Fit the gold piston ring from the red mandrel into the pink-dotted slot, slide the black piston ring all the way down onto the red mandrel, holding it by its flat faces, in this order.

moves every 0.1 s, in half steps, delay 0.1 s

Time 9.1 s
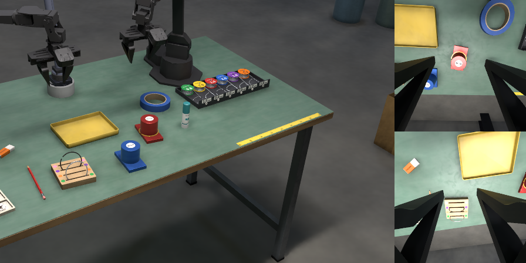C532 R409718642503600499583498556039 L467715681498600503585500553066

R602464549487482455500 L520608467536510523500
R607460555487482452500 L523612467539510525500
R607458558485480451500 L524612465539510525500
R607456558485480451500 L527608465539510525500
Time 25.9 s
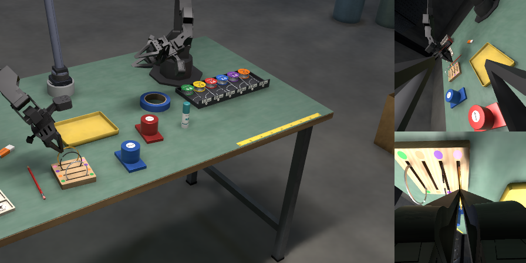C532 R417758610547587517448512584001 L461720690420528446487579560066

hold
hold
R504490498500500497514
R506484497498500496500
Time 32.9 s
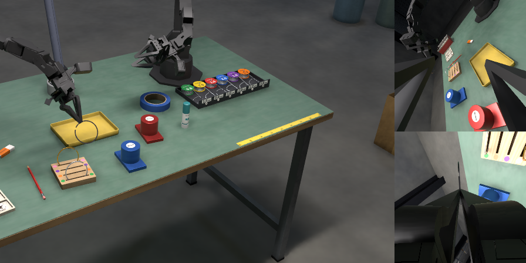C532 R433727604557574465461562568001 L461719690420528446487579560066

hold
R502452504497498486500
R512454505494494480500
R524456509490490472500
R542460514487484464500
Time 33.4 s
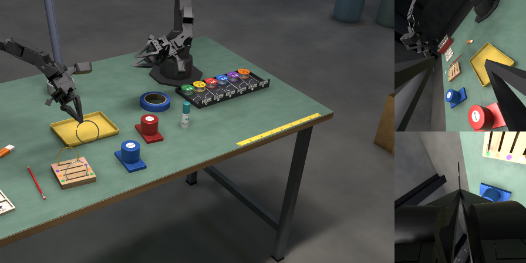C532 R434727604559572465462564567001 L461719690420528446487579560066

R552462524486476457500
R559468533485470451500
R558476543485466448500
R553482552487466450500
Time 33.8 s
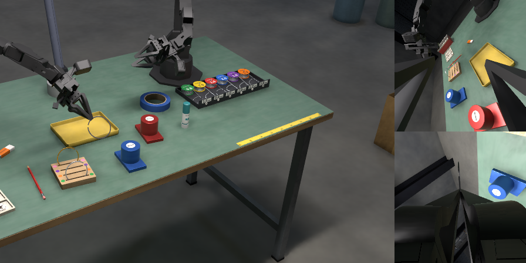C532 R442724607576556468468576557001 L461719690420528446487579560066

R545490558490466452500
R533492558493470458500
R520492552494474465500
R511492541496480475500
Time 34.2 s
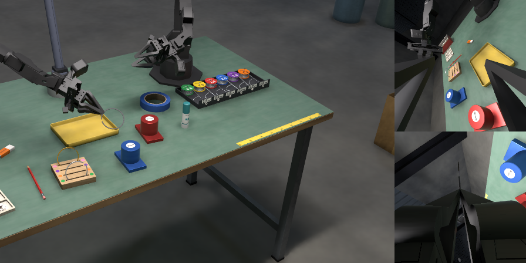C532 R449723615592534480479585548001 L461719690420528446487579560066

hold
hold
R502494507
hold
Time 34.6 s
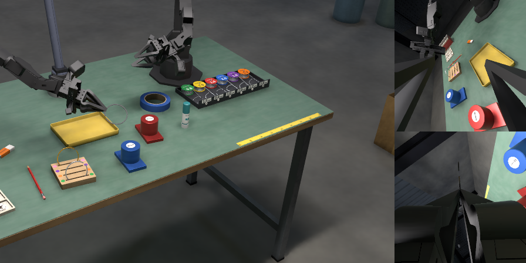C532 R450723618595527485483587546001 L461719690420528446487579560066

R503494506500498497500
R515484516497492492500
R529472530491484486500
R548464545486474479500
R560458556482466475500
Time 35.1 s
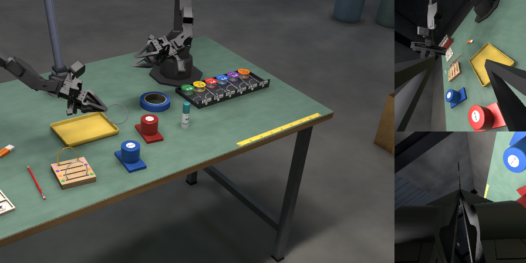C532 R451723620596526488482588544001 L461719690420528446487579560066

R565464566481462474500
R565472571478458474500
R562480577478456477500
R557486580478454480500
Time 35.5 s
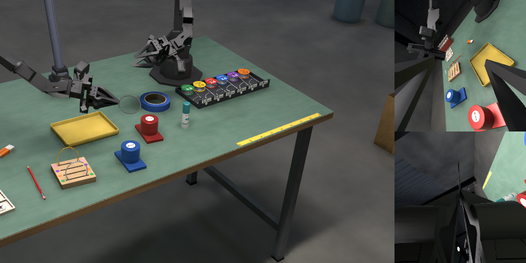C532 R459721628599515503485593533001 L461719690420528446487579560066

R550498582478454482500
R546508583477454487500
R540522583476454488500
R536534585476454491500
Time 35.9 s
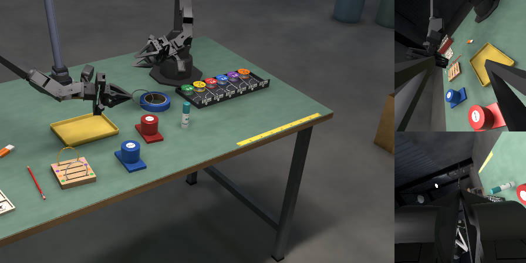C532 R467722639596509525486597518001 L461719690420528446487579560066

R530548585473454494500
R524558585473456497500
R519568586470458500500
R512572584472462501500
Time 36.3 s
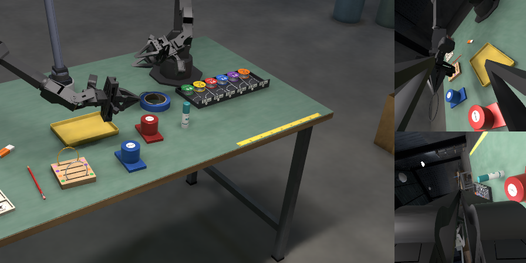C532 R472731652588513545485599502001 L461719690420528446487579560066

R510570572475466501500
R508562556479474499500
R507548537486482498500
R505532518
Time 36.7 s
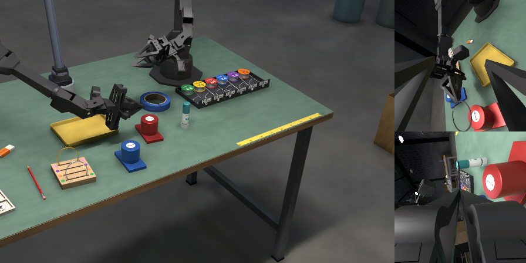C532 R474745663578522558484597485001 L461719690420528446487579560066

R505514510
hold
hold
hold
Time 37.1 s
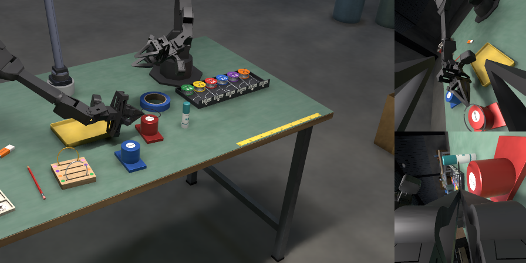C532 R474753665576525560483597480001 L461719690420528446487579560066

R504488496503504494500
R501500487504506496500
R498508487504506496500
R495514485506506497500
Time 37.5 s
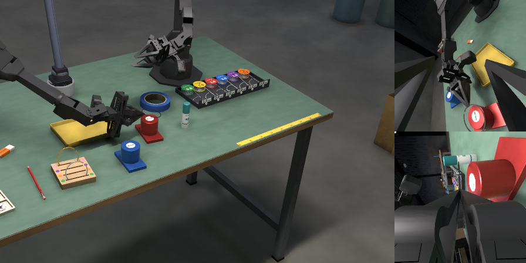C532 R474753664576524560485597481001 L461719690420528446487579560066

R495510487
R495508490504502496500
R497506494
R498504496
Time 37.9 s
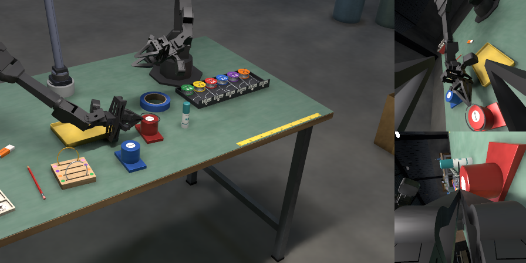C532 R473756663578522558485597482001 L461719690420528446487579560066

R500504497
R500504497
R503504500497502503500
R507502498493502507500
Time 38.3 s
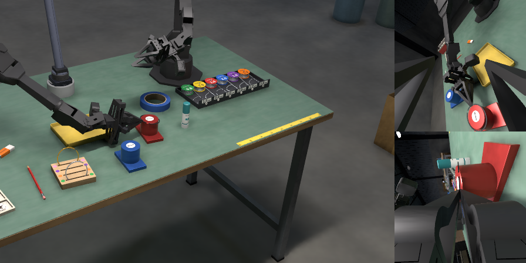C532 R473758663578522559486597483001 L461719690420528446487579560066

R510486498488502510500
R514464499483502506500
R514462499482502508500
R511468500482502508500
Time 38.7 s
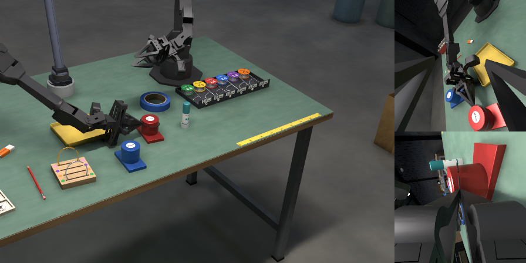C532 R473761662577529557479596479001 L461719690420528446487579560066

R510486501482500511500
R509504503482500513510
R509508503484498515506
R509510503484500515500
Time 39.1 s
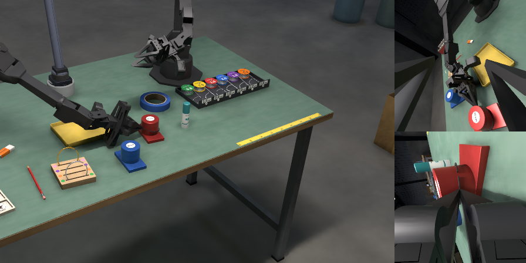C532 R473765662573542554469591472003 L461719690420528446487579560066

R507506504486500512500
R509500503488500508500
hold
R510486501
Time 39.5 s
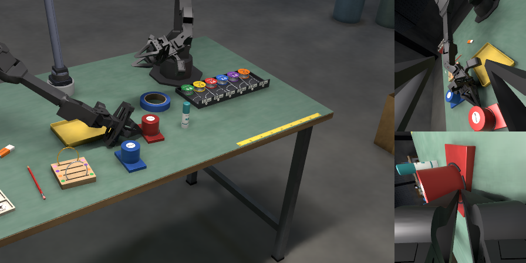C532 R473769662569552551461585466003 L461719690420528446487579560066

R510482501497500497500
hold
R509480503
R507476501500500494504
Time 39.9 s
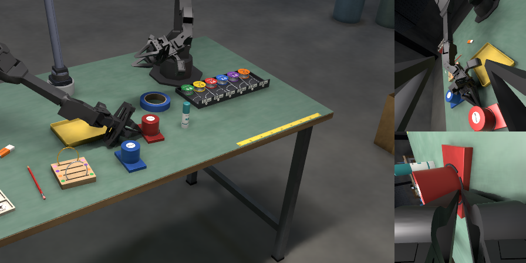C532 R473769662568554550460584464003 L461719690420528446487579560066

R501456496501500493500
R494430489503500491500
R482412481504500490500
R474390473502500489540
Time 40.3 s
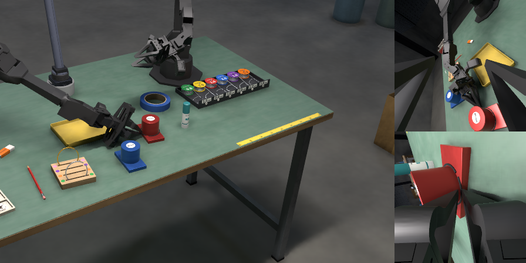C532 R472770662567554550459584464005 L461719690420528446487579560066

R470374467501500487540
R469370469498500487540
R474380473498500487540
R478394480498500487534
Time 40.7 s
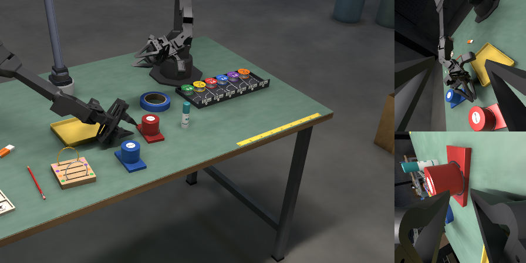C532 R467763658567554551459584464032 L461719690420528446487579560066

R487412485
hold
hold
hold
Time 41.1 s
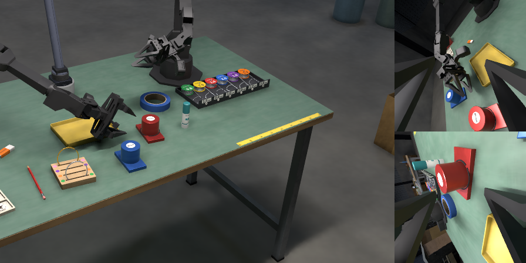C532 R464758655568554550460584464065 L461719690420528446487579560066

hold
hold
hold
hold
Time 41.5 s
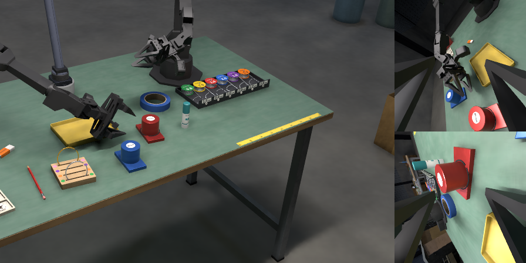C532 R464758655568554550460584464066 L461719690420528446487579560066

hold
hold
hold
hold
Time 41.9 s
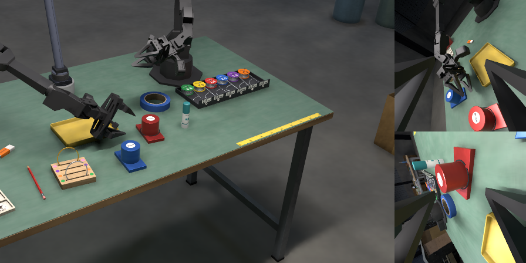C532 R464758655568554550460584464066 L461719690420528446487579560066

hold
hold
hold
hold
hold
hold
hold
hold
hold
hold
hold
hold
hold
hold
hold
hold
hold
hold
hold
hold
hold
hold
hold
hold
hold
hold
hold
hold
hold
hold
hold
hold
hold
R506436500
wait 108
done
